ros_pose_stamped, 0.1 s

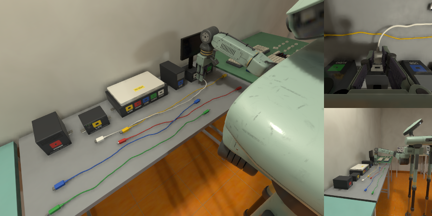R 699 -351 56, 8 0 -100, 0 100 0, 20. Base. Camera 136 326 591, 62 -41 -67, -60 -80 -6
pose: {position: {x: 0.6991, y: -0.3510, z: 0.0556}, orientation: {x: -0.002, y: 0.999, z: 0.000, w: 0.039}}
gripper: {position: 0.0200}
base: {forward: 0.0000, left: 0.0000, turn_left: 0.000}

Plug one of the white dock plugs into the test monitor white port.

pose: {position: {x: 0.7112, y: -0.3518, z: 0.0557}, orientation: {x: -0.002, y: 0.999, z: 0.000, w: 0.039}}
gripper: {position: 0.0000}
base: {forward: -0.0001, left: -0.0001, turn_left: 0.000}
